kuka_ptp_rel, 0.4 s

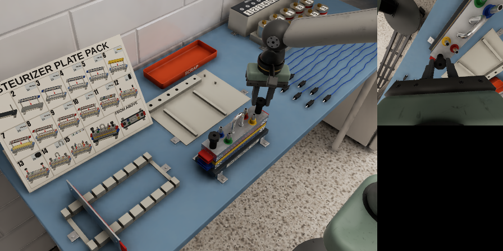R joints 2 11 20 104 -4 66 -115, 475 119 1013, 0 0 -100, 72 69 0, 29. Torso joints 433. Base. Camera 95 825 1724, 47 -50 -73, -70 -71 4

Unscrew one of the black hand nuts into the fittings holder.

PTP_REL {A1 -1.95, A2 -0.23, A3 -2.20, A4 0.10, A5 0.52, A6 -0.09, A7 17.92}
GRIP(44.0)
